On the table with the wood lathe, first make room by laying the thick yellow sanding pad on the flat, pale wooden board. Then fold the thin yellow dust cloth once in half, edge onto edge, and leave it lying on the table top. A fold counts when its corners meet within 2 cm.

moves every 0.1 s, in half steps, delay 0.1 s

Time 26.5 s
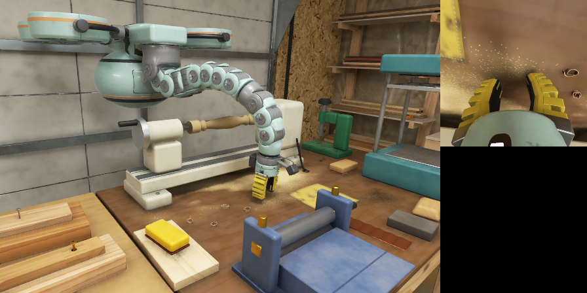C516 R539593459498600509441506420042e514515475

R590488514485502479500
R592492515483502475500
R591496516482502473500
R587498514481502472500
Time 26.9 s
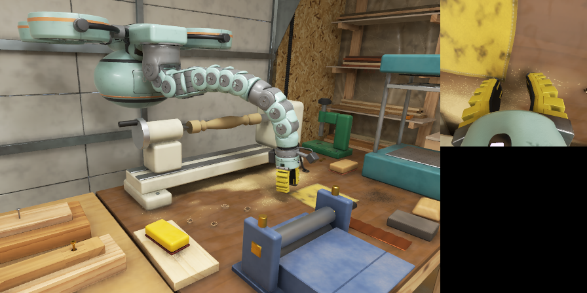C516 R557590463513599499440507420042e520517482

R572510511482502473500
R553522508484502477500
R530528503491502484500
R511530503495500491500
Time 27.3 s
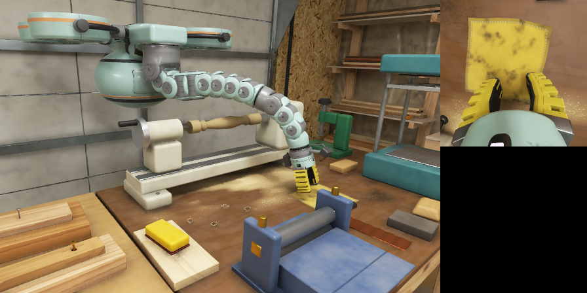C516 R572591465530595488441509420042e524523488

R502520499
hold
hold
hold
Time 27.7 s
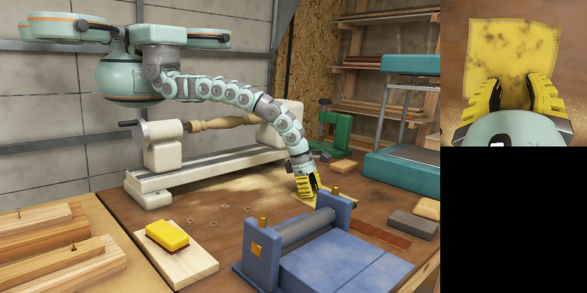C516 R575596466535593485441509420042e524527489

hold
R500502500
R500504500
R500506500
R500508500
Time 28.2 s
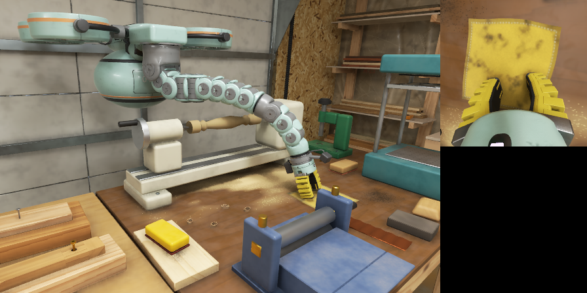C516 R575596466535593485441509420042e524527489

R498508501
hold
hold
hold
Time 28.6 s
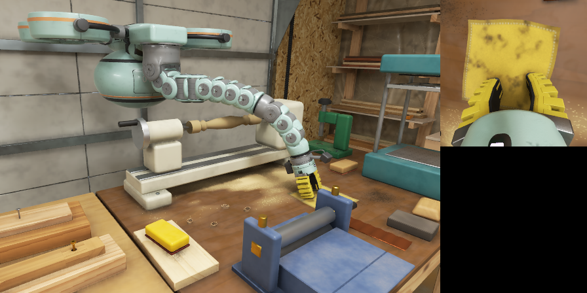C516 R575596465535592485441509420041e524528489

R491508501502500503500
R484508500503500505500
R476510498507500508500
R470510497509500511500
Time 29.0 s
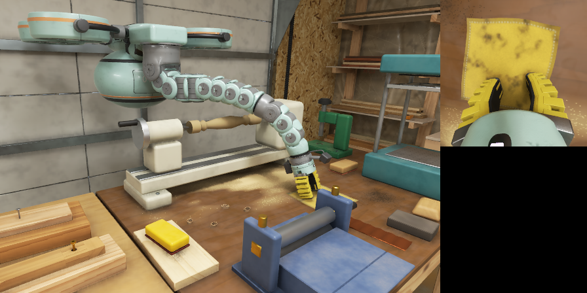C516 R573596465533593485441508420041e524527489

R465510495510500513500
R460510496510500513500
R458510495512502512500
R458510495512502512500
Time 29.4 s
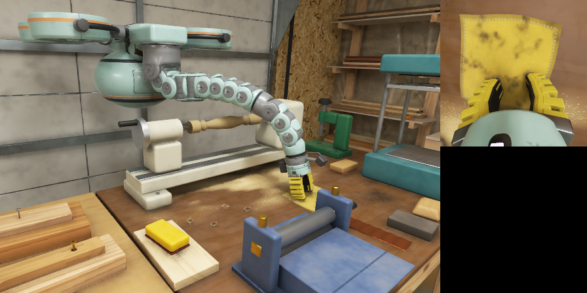C516 R567596464525596491440508420040e522525486

R458510495510500513500
R458510495510500513500
R459508497510500513500
R459508497510500513500
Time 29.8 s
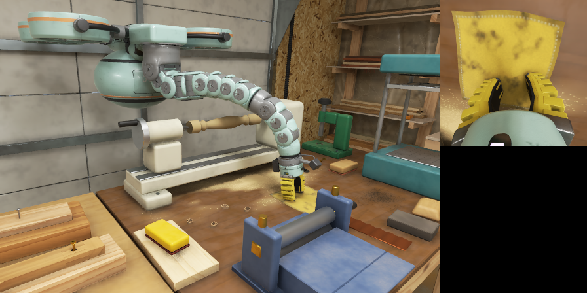C516 R559596462518598497439508421040e520523482

R459508497511500510500
R459508497511500510500
R459506497509500511500
R460506496509500511500
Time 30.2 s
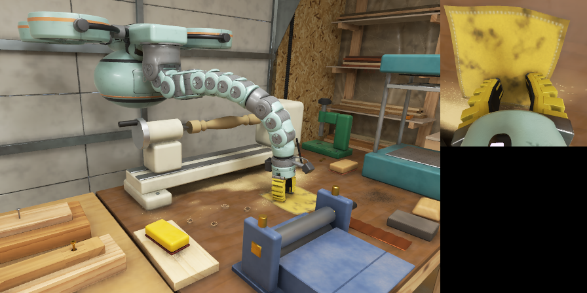C516 R552597461510599503439509421040e518521479

R460504496508500509500
R459502494508500509500
R460502496509500511500
R463500496508500509500
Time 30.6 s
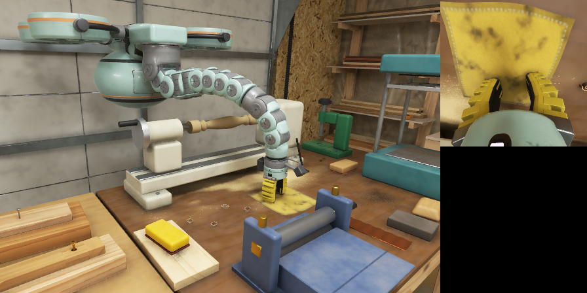C516 R544596460503600508439508422041e516520476

R470500497507500508500
R479502496
R489502497502500503500
hold
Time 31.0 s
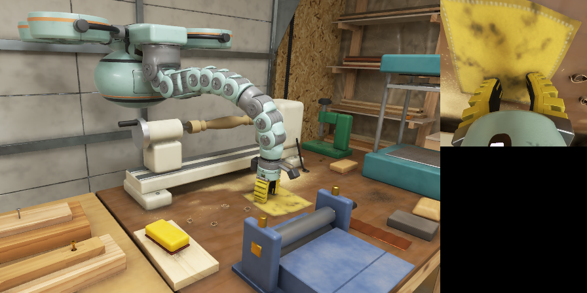C516 R538596459499599512438508422041e514519474

hold
hold
R506478503501504502500
R516458507501508502500
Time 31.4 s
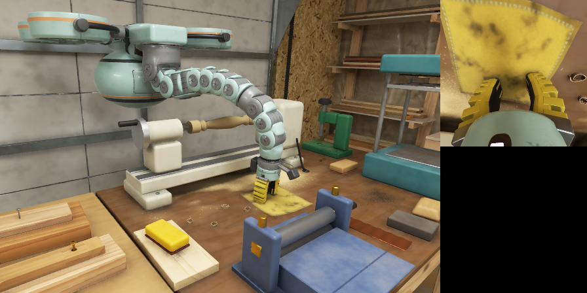C516 R538596459498599512438508422041e513519473

R539462512495516499500
R557482518486522496500
R562496522482524497500
R561498517480524493500
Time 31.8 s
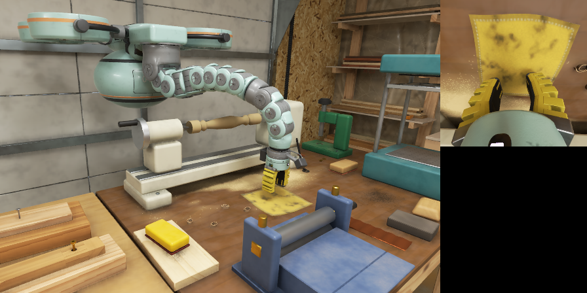C516 R547590462500600506428504430041e517515478

R559498517479524492500
R555498519477522493500
R545500517480516493500
R535500512484512493500
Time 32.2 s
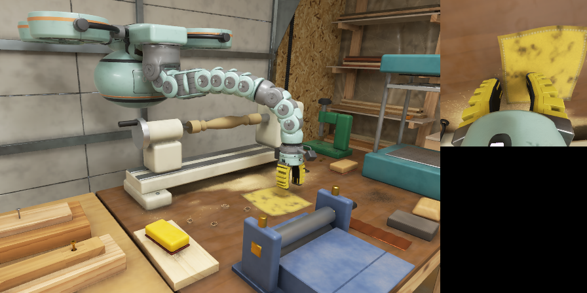C516 R559589466505599490418498443042e523517487

R521498504490506494500
hold
hold
hold
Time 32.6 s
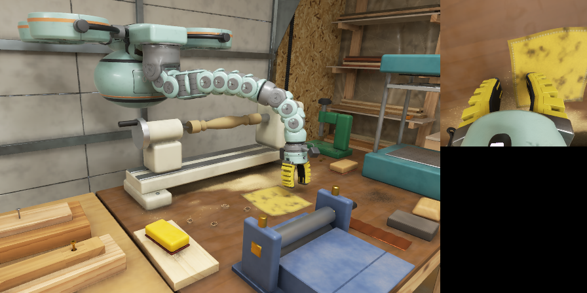C516 R562589467507598484416497446042e526519491

R502516492496504498500
R505532488492506495500
R502538492495506496500
R501530497496504498500
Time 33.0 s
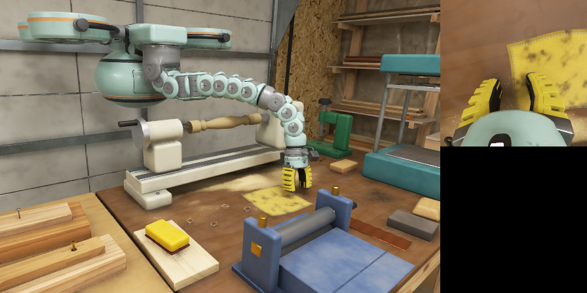C516 R563592466508598481414497448042e526522491

R499516498
hold
hold
hold
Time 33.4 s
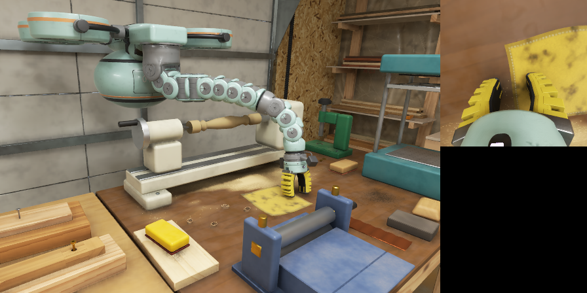C516 R563596465509597479414497450042e525526492

hold
R500502500
R500504500
R500506500
R500506500
R500508500
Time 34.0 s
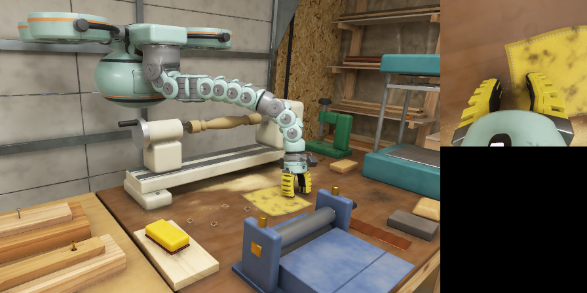C516 R563597465509597479414497450041e525526492

hold
hold
hold
R498506501500500500460
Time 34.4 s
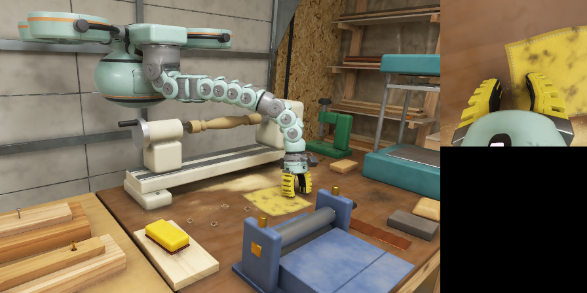C516 R563597465509597479414497450041e525527492

R498506501500500500460
R498506501500500500460
hold
hold
R497508499500500500460
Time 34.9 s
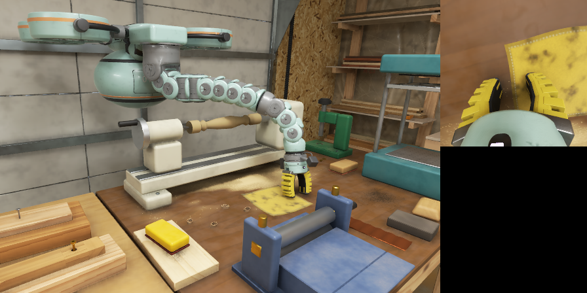C516 R563597465509597479414497450040e525526492

hold
hold
hold
hold
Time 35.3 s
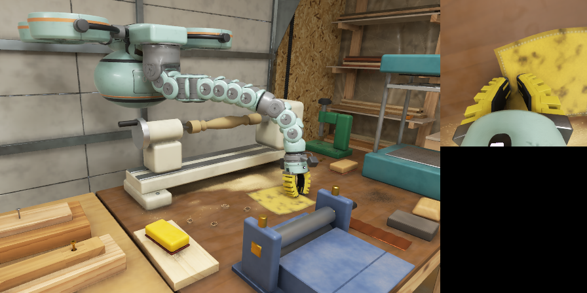C516 R564597465510597479414498449009e525527492

hold
hold
R496508500
hold
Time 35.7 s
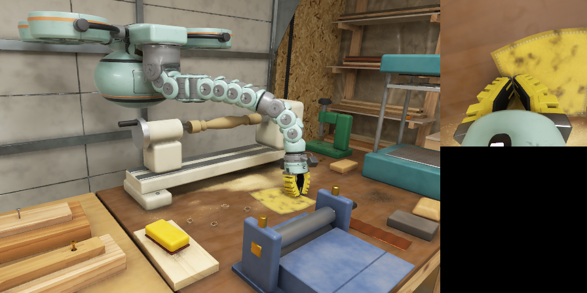C516 R564597465510597479414498449001e525527492

hold
hold
R496508500501500502500
hold
hold
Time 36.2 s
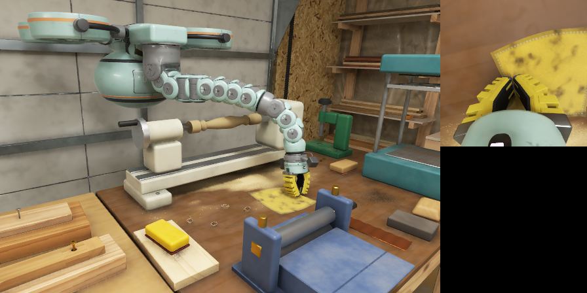C516 R564597465510597479414498449001e525527492

R496496500505500492500
R493490500511500484500
R490488494515500477500
R486492492521500476500
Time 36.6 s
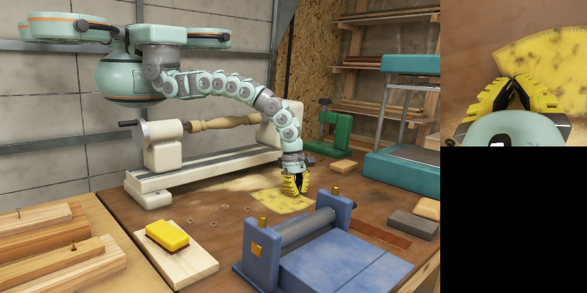C516 R563596465517597485414507449001e524522489

R482494490525498476500
R483496487529496474500
R483496487529496474500
R480498486525496476500
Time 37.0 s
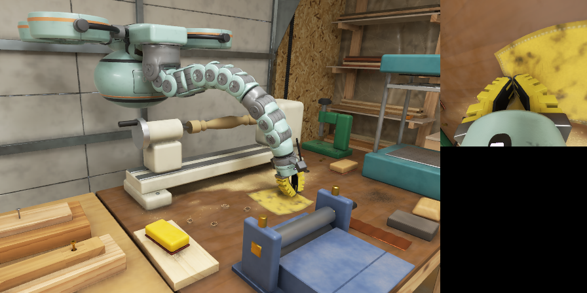C516 R559595463535594503418532452001e517517480

R480496486518496480500
R474498483512498488500
R472500484508498498500
hold
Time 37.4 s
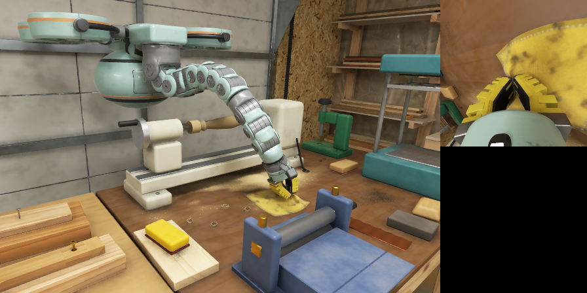C516 R554594459545588515423547456001e509518471

R496502498
hold
hold
hold
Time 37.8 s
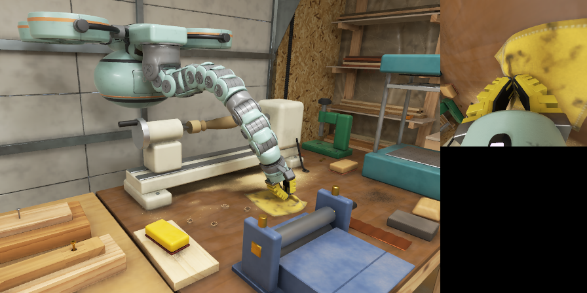C516 R553594459544588516423547456001e508519470

hold
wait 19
R495488496501498502500
R489478490504496502500
R479482484504496502500
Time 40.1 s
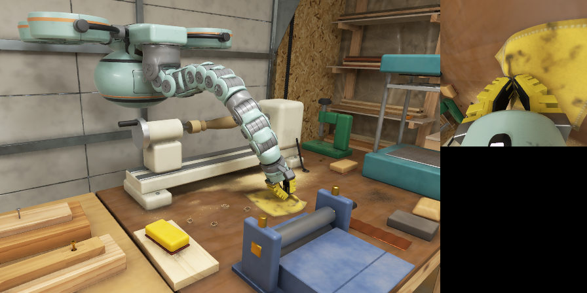C516 R553593459544588517423546455001e508518469

R469494483504496502500
R466502481504498502500
R464502479504498502500
R466502481
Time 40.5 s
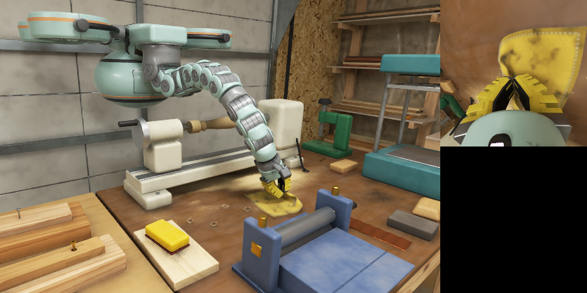C516 R547591455542589520424546455001e504516466

R469502483503498501500
R480502489
hold
hold
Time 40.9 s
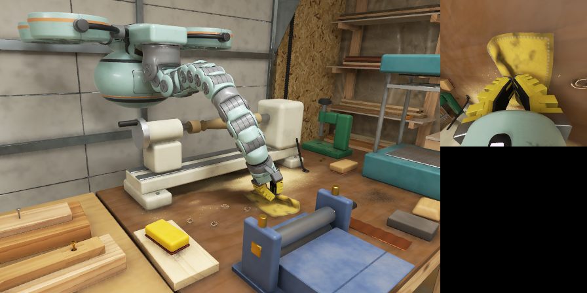C516 R541591451541588522424547455001e500516463

hold
R499500491497498490500e487496487
R499500482493494481500e477504485
R493500476489494474500
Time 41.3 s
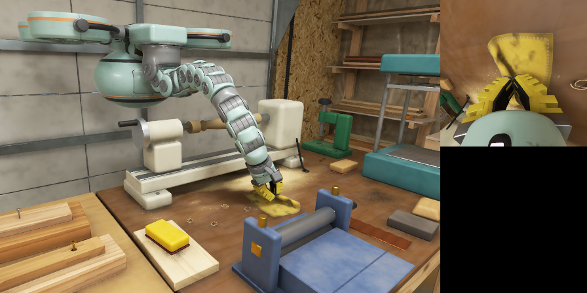C516 R541591451543587521426548454001e499516461

R499500482490492471500
R499500479497490479500
R502502480504484486500
R502502487505486492500
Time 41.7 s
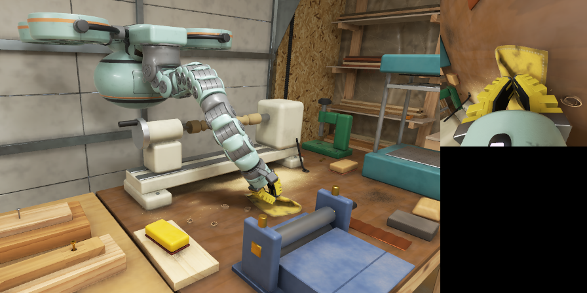C516 R541591446557579520438558447001e493520459

hold
hold
hold
hold
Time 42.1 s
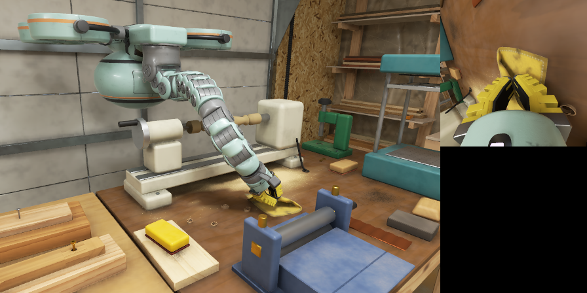C516 R541592445558577526443561445001e493525458

R493492500502498496500
R485486502504496495500
R481482500506496494500
R483484503506494494500
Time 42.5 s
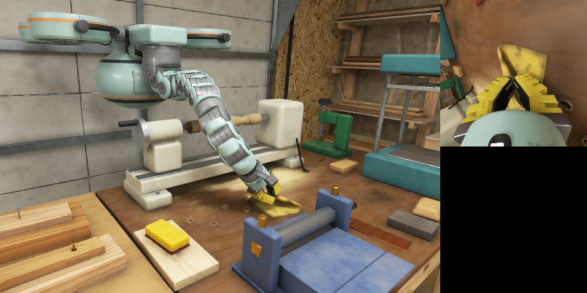C516 R539590445560575528446564445001e491524457

R484486505504494495500
R486488504503496498500
R491494501503498498500
hold
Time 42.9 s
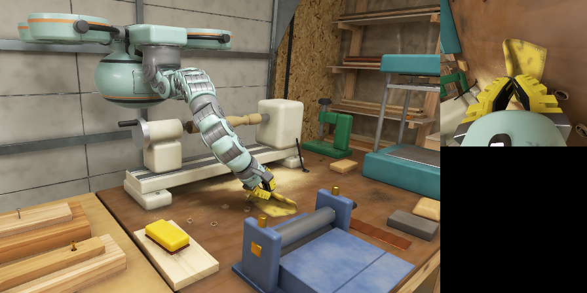C516 R536587445561573532449567445001e488522456

hold
hold
R493494504498490501500
R482488508498478501500
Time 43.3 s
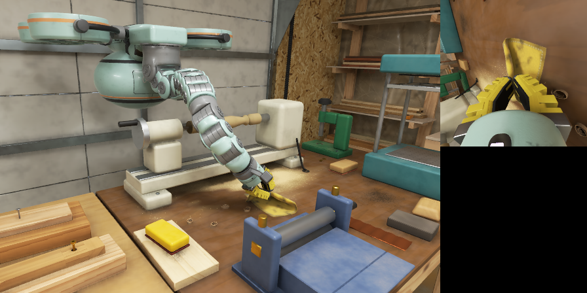C516 R536587445561572533450567446001e487522455

R475484508498472501500
R471484510501470502500
R470484513501470502500
R472482512500470500500
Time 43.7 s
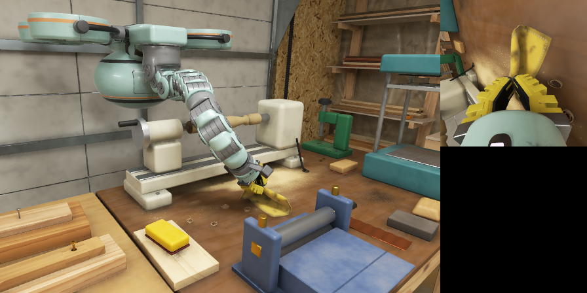C516 R530583447552573544462567436001e486522454

R476482510500472500500
R478486510502476499500e501514502
R487492505500486500500e502510503
Re500508504
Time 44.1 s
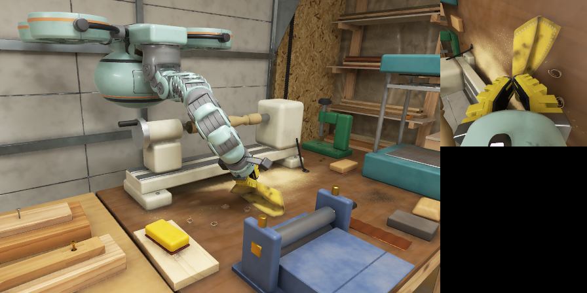C516 R525580449544573552474567430001e485522453

hold
R499502503
hold
hold
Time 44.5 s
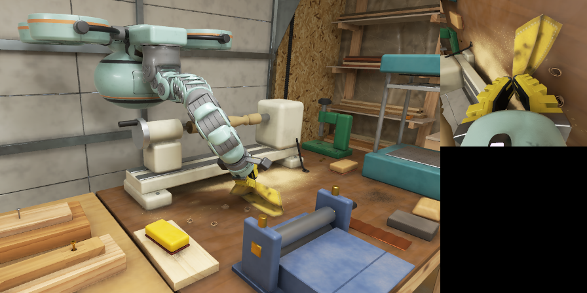C516 R525580449543573553475566430001e486523454

hold
hold
hold
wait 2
R508510498500512500500
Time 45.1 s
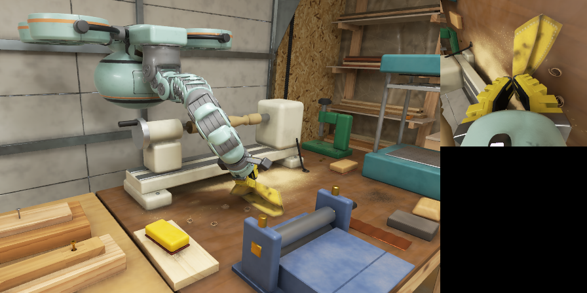C516 R525580449543573553475566430001e486523454

R518520494498526501500
R525526495495534503500
R527528495493536504500
R528530497492536510500e517488520
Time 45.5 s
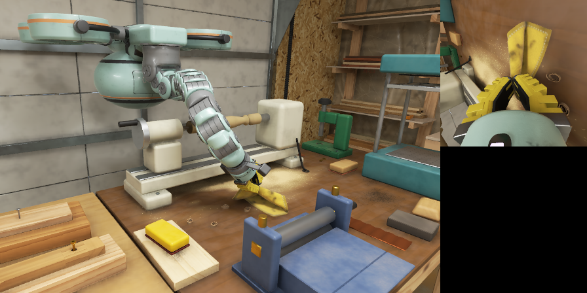C516 R529584449551574543461565434001e486521455

R527532498494534513500e523496528
R528526497496530516500e531504526
R521524497498528520500e532506527
R519520500500526523500e536506530
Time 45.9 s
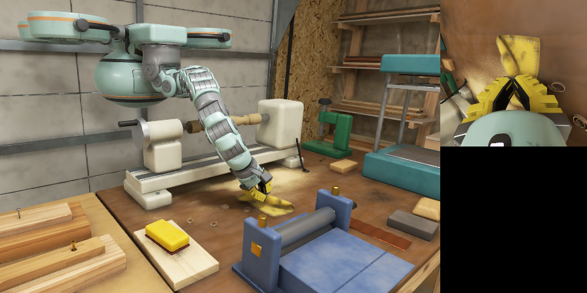C516 R534591448551581528440557443001e491521459

R513514502502524522500e531504526
R507506500501514513500e519502517
hold
hold
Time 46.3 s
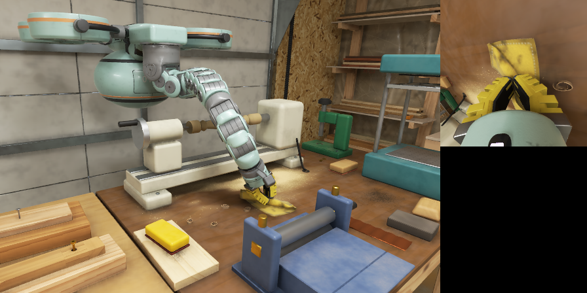C516 R537593448544587522427549453001e496522465

R500502500
hold
hold
hold
R504500502498508501500e502492511
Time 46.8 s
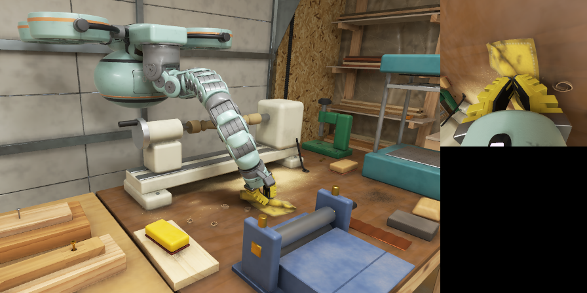C516 R536593448544587522427549453001e497522465

R511500507496518500500e506492522
R524500514498520501500e517500532
R531500514500520504500e526506533
R537500511502522508500e534510534
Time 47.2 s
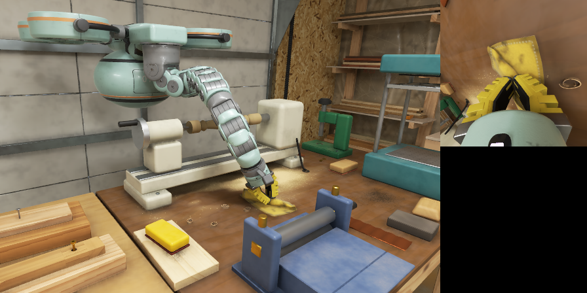C516 R539593450546587516422548459001e498521469

R538502513505524509500e535516535
R536502514504526507500e531516537
R531500514502526508500e529516534
R528500512502522508500e525510527
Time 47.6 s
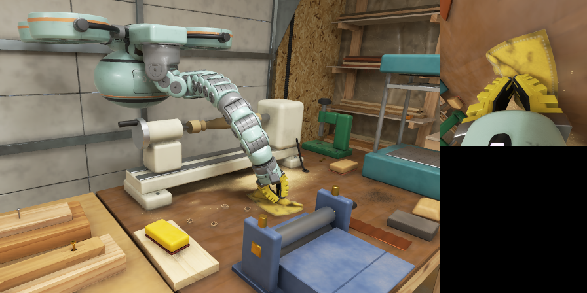C516 R546593452543590511414544475001e505524476

R521500508501518506500
R512500505
R504500502500504500500
hold
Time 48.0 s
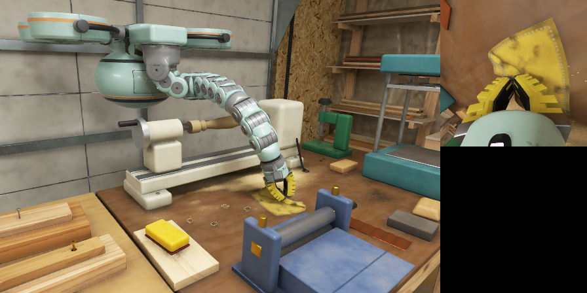C516 R551593454540592506410540486001e509525480

hold
hold
hold
R502500499498500501500
R506500503494500501500
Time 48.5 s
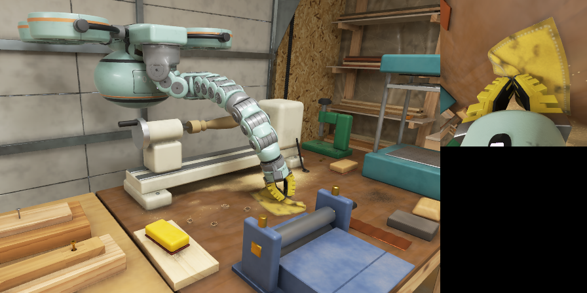C516 R551593454540591506409540487001e509525480

R513498506490498503500
R518498510488498503500
R522498513484500505500
R525498518482500506500
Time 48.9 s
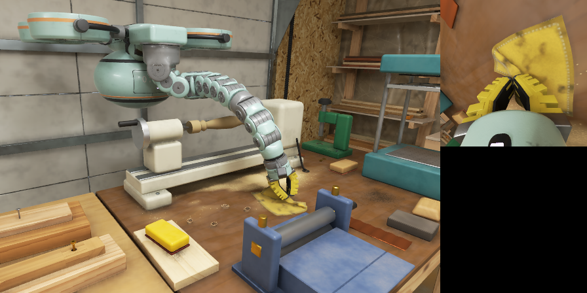C516 R553593455539592500409538484001e511525484

R526498517481498504500
R520498511485500502500
R514500508489500502500
R508500505
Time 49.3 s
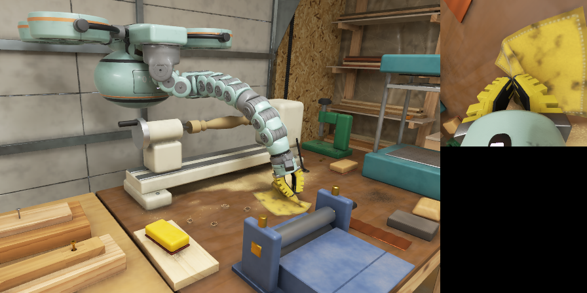C516 R558593459536593488408533479001e515524491

R504500502
hold
hold
R506500506496490505500
R512502512493478511500
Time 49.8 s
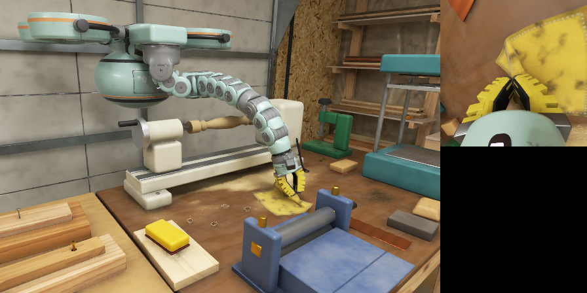C516 R559593459536592487408533478001e516525493

R514502520489474513500
R511502523488476512500
R507500528492486510500
R497502530498498508500
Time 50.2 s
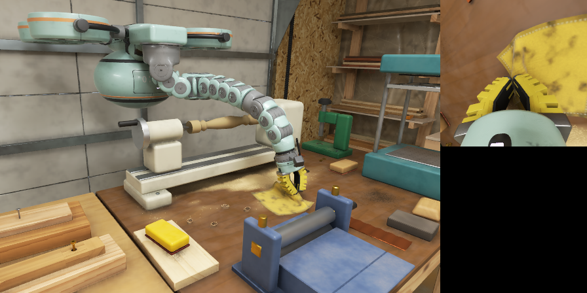C516 R561593463530594486411523461001e519526496

R486504531505512509500
R482504532511520510500
R480502526509524511500
R481502523507522512500
